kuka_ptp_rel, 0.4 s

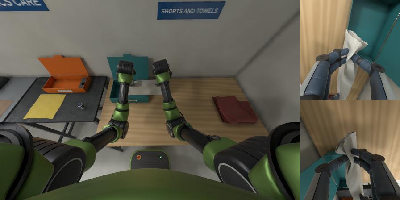R joints -20 27 104 -16 -91 -162, 624 -63 264, 5 0 -100, -100 8 -5, 3, tips 0 -9 143, 12 10 145, -12 11 144. L joints -11 24 109 -13 -92 -166, 619 139 264, 5 0 -100, 99 14 5, 1, tips 0 9 142, 12 -10 145, -12 -9 144. Torso joints 662. Base. Head 0 58. Camera 104 1 853, 53 0 -85, 0 -100 0

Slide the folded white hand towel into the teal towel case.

R: PTP_REL {A1 0.13, A2 -0.07, A3 0.12, A4 0.13, A5 0.00, A6 -0.07}
R: GRIP(0.0)
L: PTP_REL {A1 -0.15, A2 0.03, A3 -0.01, A4 -0.15, A5 -0.04, A6 0.06}
L: GRIP(0.0)
SET_base({forward -5.2, left 98.1, turn_left -0.04})
